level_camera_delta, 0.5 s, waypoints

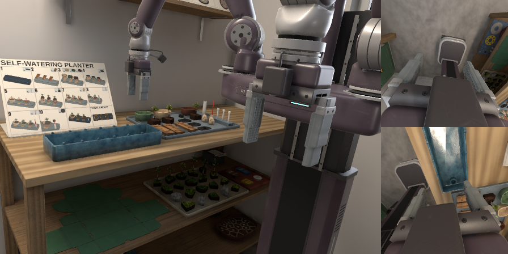R -173 183 1011, 0 100 0, -61 0 79, 83. L 147 129 405, 0 100 0, -65 0 76, 94. Base. Camera 380, 3 27 96, 99 -10 0

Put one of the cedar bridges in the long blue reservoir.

R566545599501562500470 L501500501500500500500 B500500500
